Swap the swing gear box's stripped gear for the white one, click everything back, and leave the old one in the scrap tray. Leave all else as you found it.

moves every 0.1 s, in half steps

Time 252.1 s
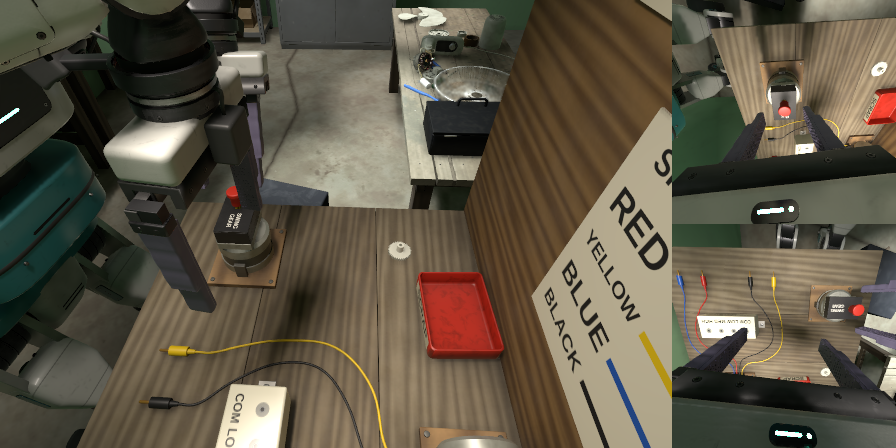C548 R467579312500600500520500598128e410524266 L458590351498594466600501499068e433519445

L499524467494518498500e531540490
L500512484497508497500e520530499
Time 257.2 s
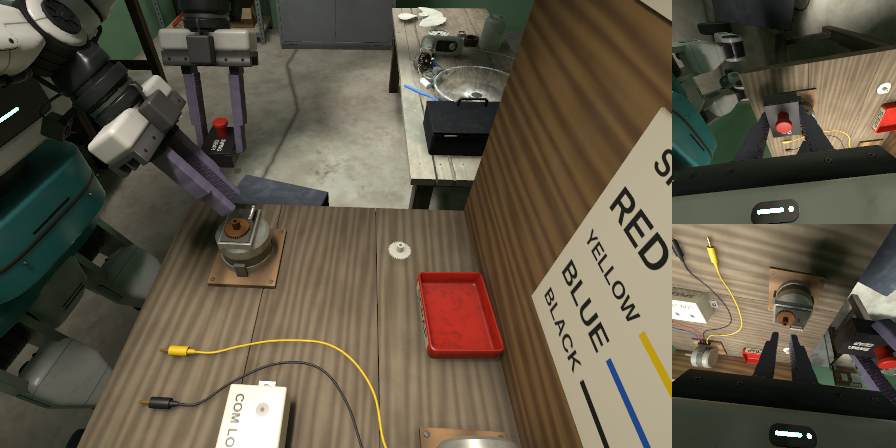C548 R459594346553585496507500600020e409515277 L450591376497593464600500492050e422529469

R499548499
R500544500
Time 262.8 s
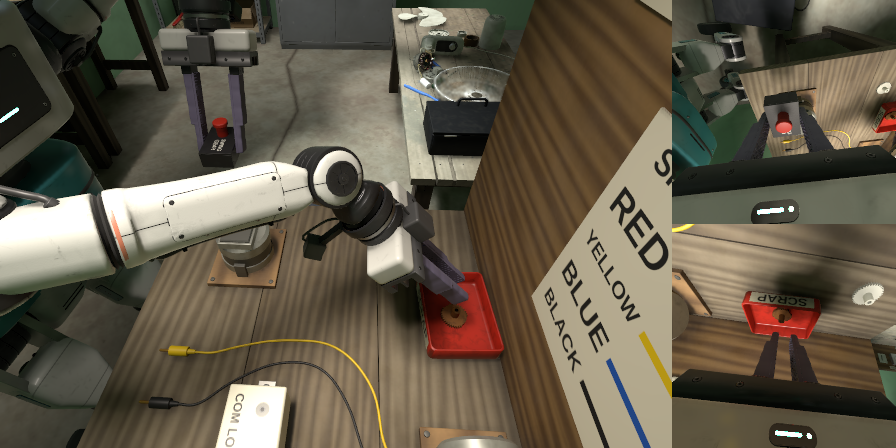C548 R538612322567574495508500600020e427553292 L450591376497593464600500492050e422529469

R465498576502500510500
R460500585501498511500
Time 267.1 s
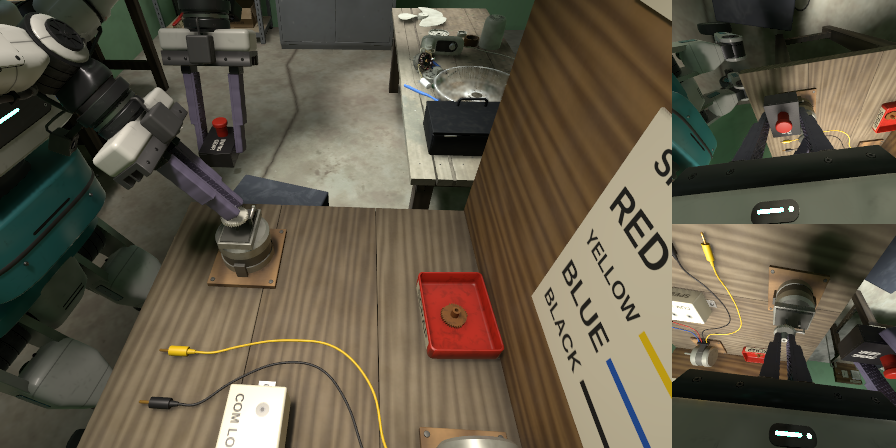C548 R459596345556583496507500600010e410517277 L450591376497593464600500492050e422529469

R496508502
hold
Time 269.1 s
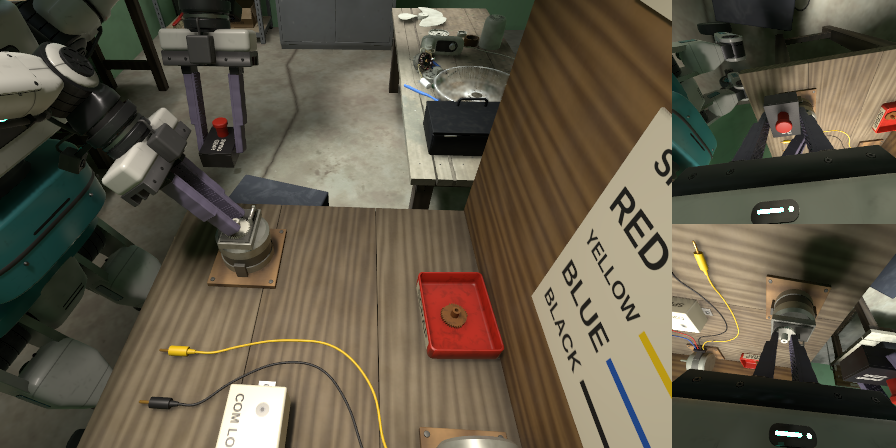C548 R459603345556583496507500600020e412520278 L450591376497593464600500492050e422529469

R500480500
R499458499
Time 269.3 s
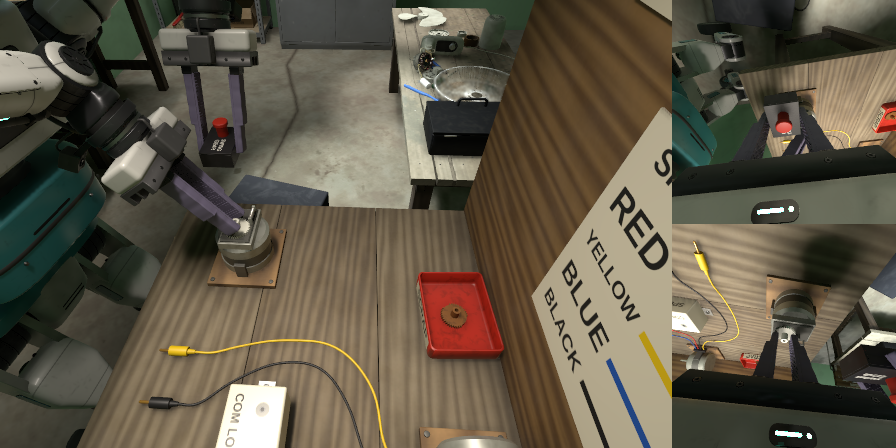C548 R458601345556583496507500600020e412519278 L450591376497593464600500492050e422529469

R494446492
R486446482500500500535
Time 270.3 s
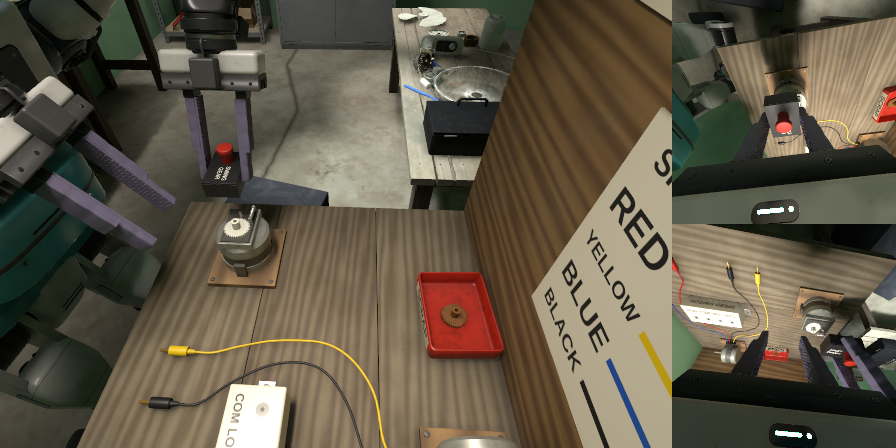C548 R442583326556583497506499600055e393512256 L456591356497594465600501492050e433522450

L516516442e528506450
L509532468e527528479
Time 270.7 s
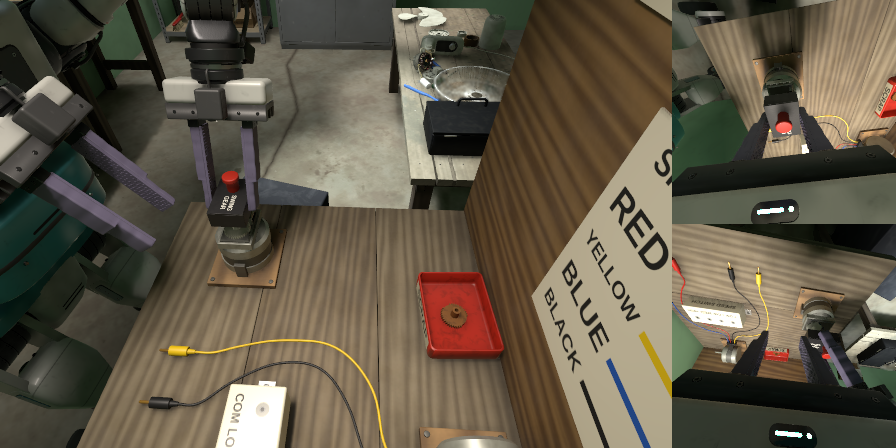C548 R442583326556583496507500600055e393512256 L458597348497593464600500492050e438526443

L500530500
L500528500
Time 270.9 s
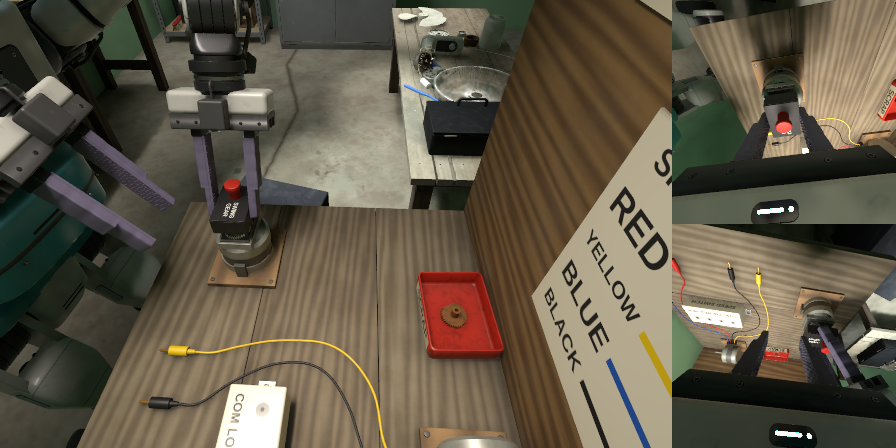C548 R442583326556583496507500600055e393512256 L458600347497593464600500492050e439527443

L499526501
L499524501
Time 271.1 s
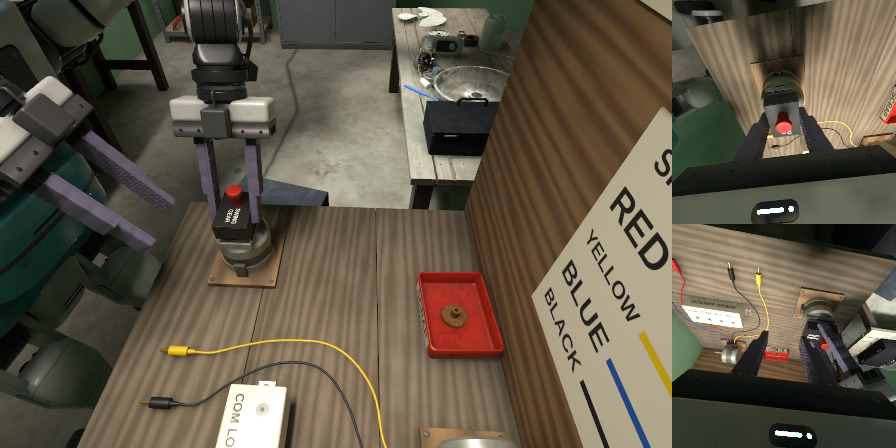C548 R442583326556583496507500600055e393512256 L458603348497593464600500492050e439528443

L500514500
hold
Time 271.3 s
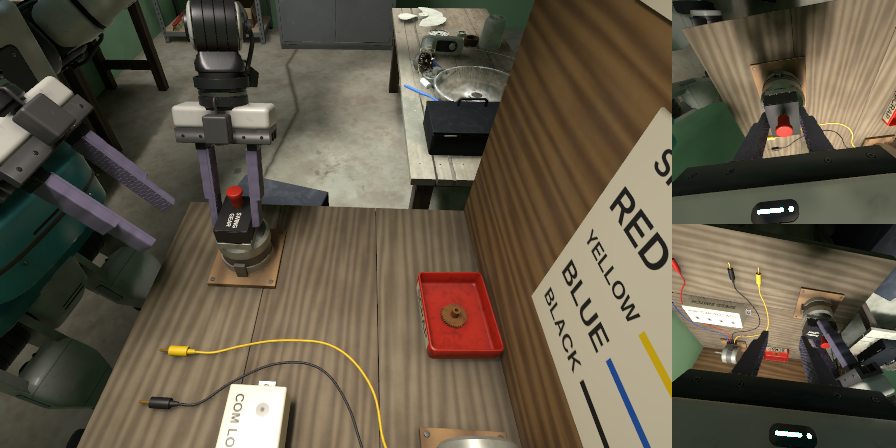C548 R442583326556583496507500600055e393512256 L458605348497593464600500492050e440528443

hold
L500510500
L500516500
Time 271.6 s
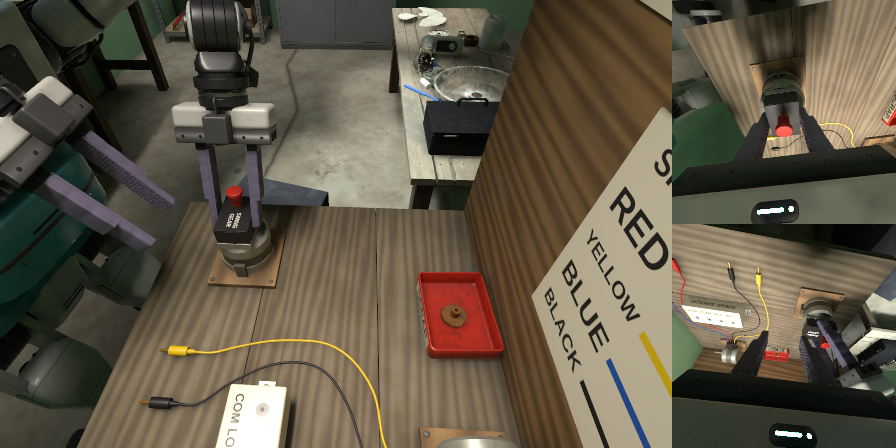C548 R442583326556583496507500600055e393512256 L458605347497593464600500492050e440528443

L499524501
L499530501e508518499
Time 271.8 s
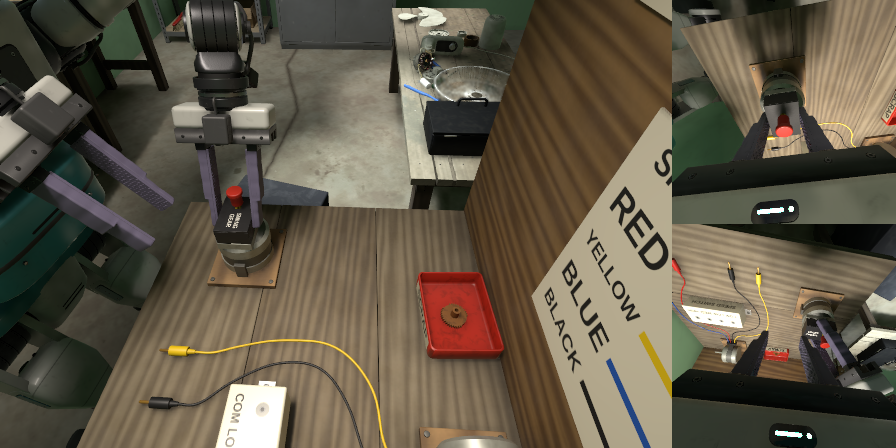C548 R442583326556583496507500600055e393512256 L458605347498593464600500493050e440529443

L499530501e508518497
hold
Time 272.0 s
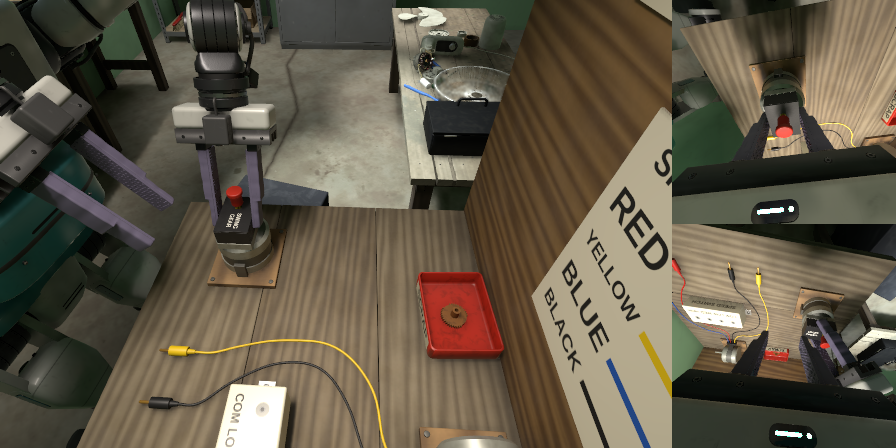C548 R442583327556583496507500600055e393512256 L458605347498593463600500493050e440530443

L499522501
L499514501
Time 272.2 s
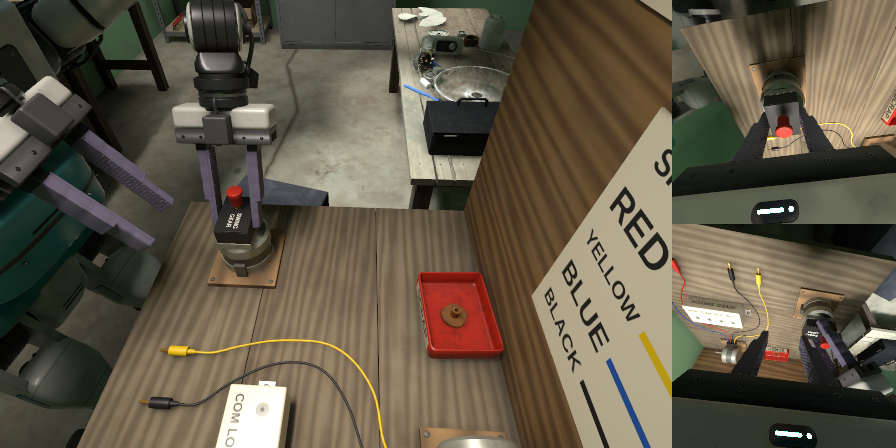C548 R442583326556583496507500600055e393512256 L458605347498593463600500493050e440530443

L499506501
L500498500
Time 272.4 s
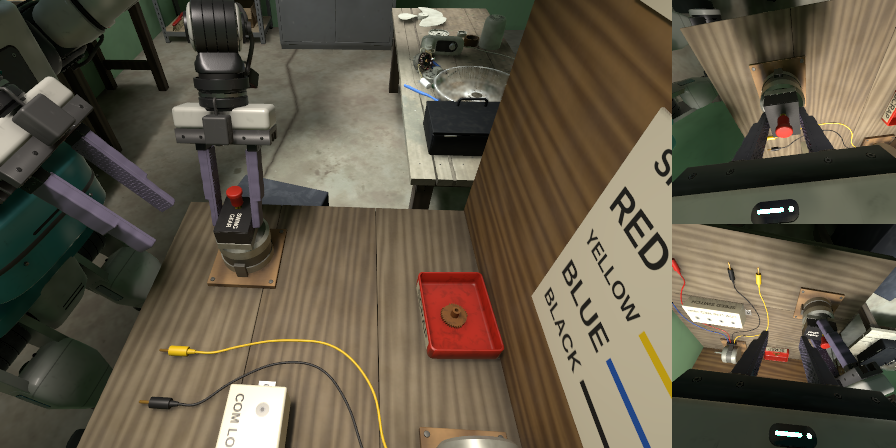C548 R442583326556583496507500600055e393512256 L458605347498593464600500493050e440530443

L500496500
hold
hold
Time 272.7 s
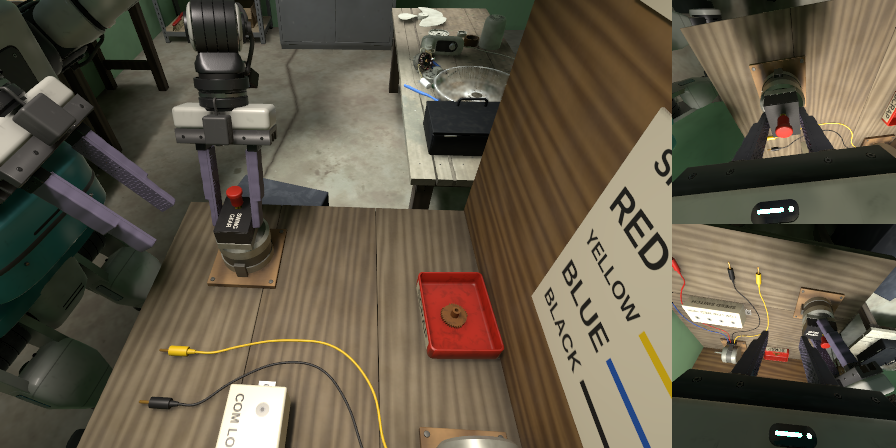C548 R442583326556583496507500600055e392512256 L458605347498593464600500493050e440529443

L500496500501500501518
hold
hold
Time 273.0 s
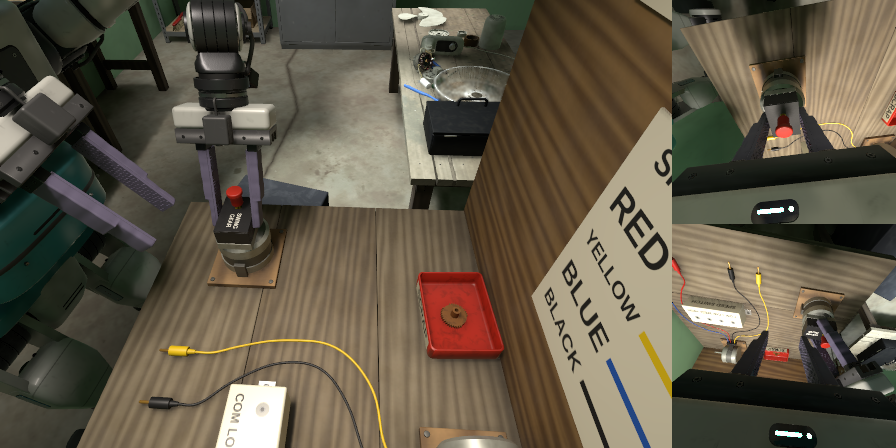C548 R442583326556583496507500600055e392512256 L458605347498593464600500493056e440529443

hold
hold
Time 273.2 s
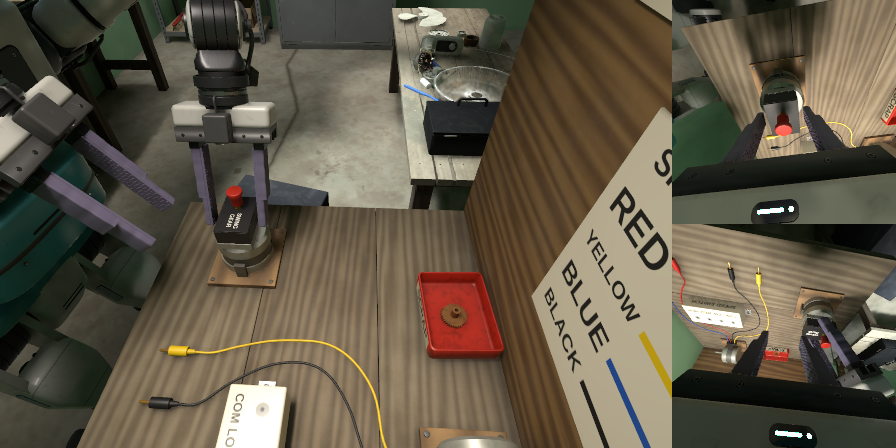C548 R442583326556583496507500600055e392512256 L458605347497593464600500493068e440529443

hold
L499490501
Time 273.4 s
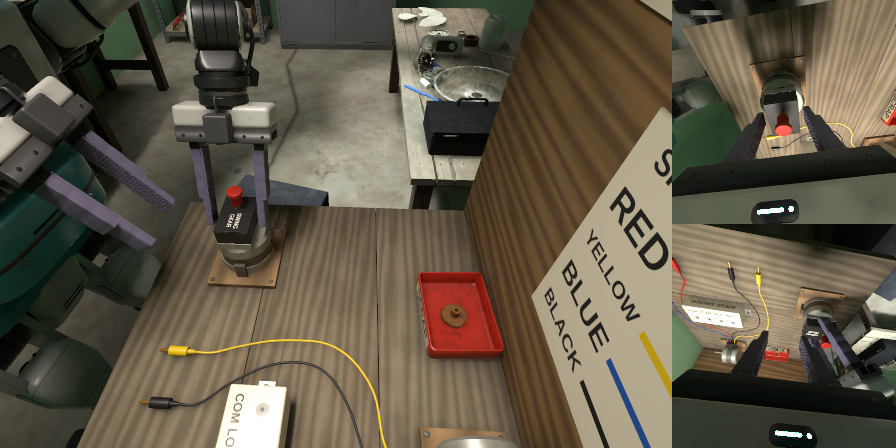C548 R442583326556583496507500600055e393512256 L458605348497593464600500493068e440529443

L499470501
L500444500
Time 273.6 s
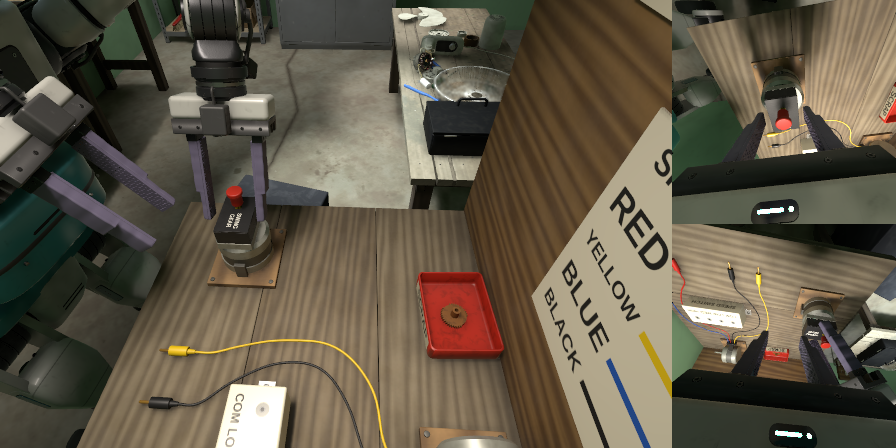C548 R442583326556583496507500600055e393512256 L458600348497593464600500493068e439528443

L500420500
L500418500e489478501
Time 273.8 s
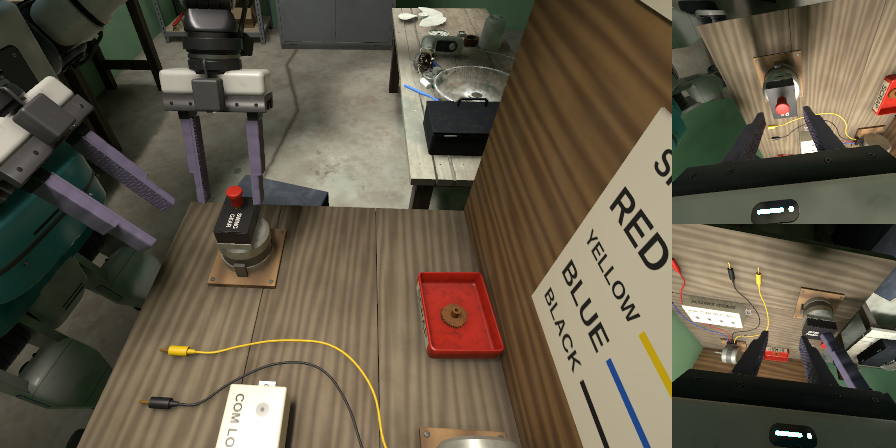C548 R442583326556583496507500600055e393512256 L458593348497593464600500493068e438525443

L500436500e496492499
L500462500
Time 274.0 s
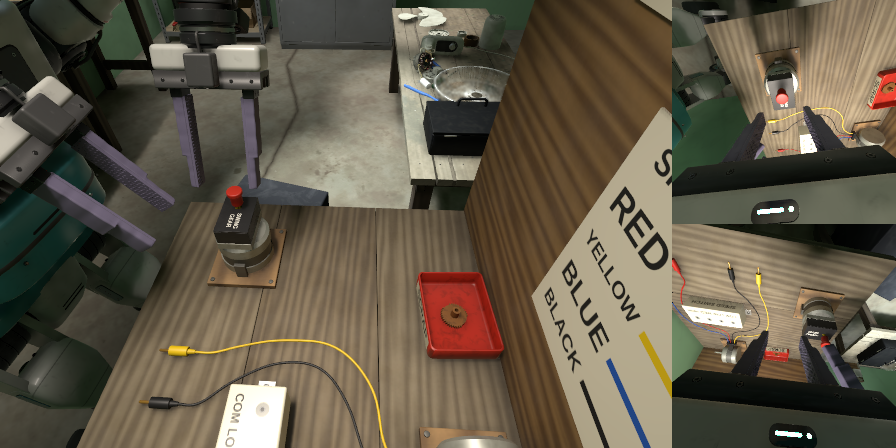C548 R442583326556583496507500600055e393512256 L458585348497593464600500493068e437524443

L500484500
hold
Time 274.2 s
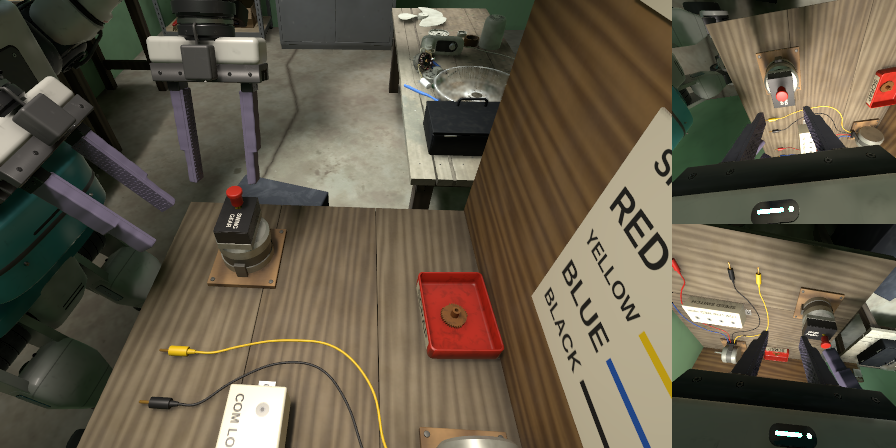C548 R442583326556583496507500600055e393512256 L458583348497593464600500493068e437523443

hold
hold
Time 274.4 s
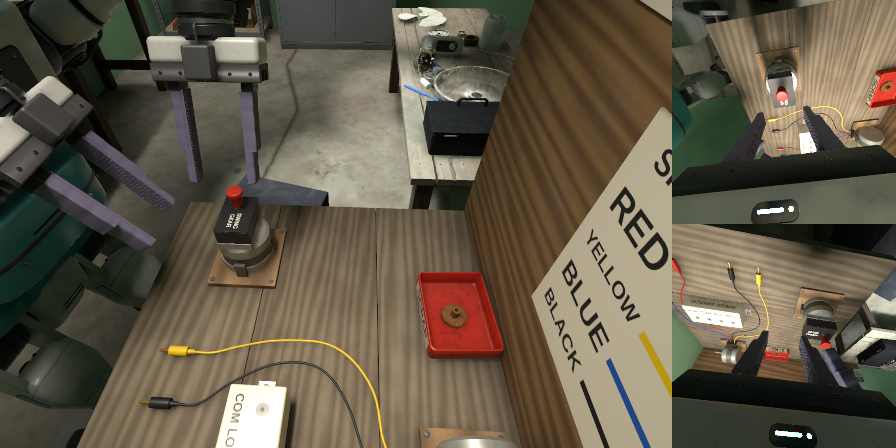C548 R442583326556583496507500600055e393512256 L458583348497593464600500493068e437523443

hold
hold
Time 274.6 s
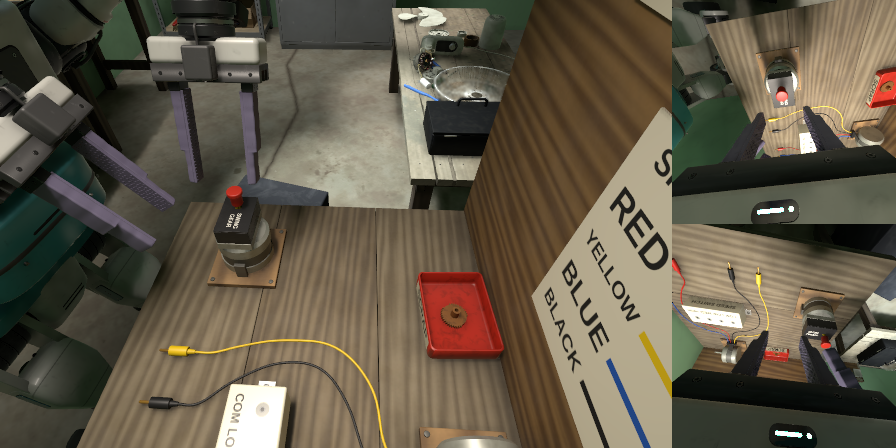C548 R442583326556583496507500600055e393512256 L458584348497593464600500493068e437523443

hold
hold
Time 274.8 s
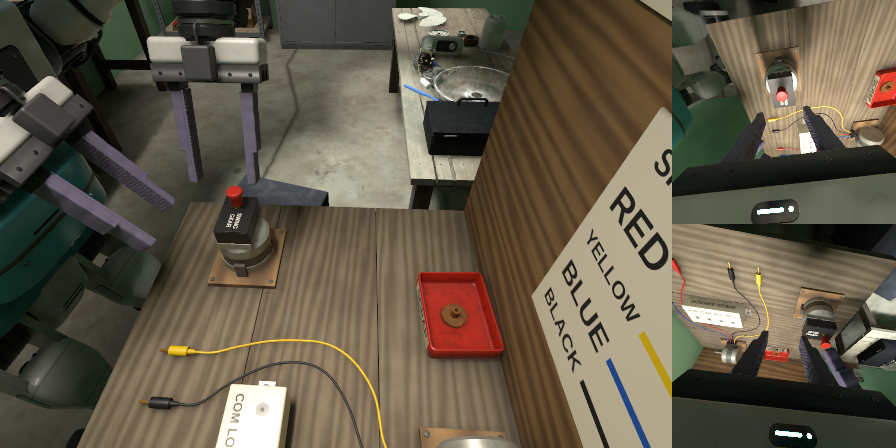C548 R442583326556583496507500600055e393512256 L458584348497593464600500493068e437523443

done
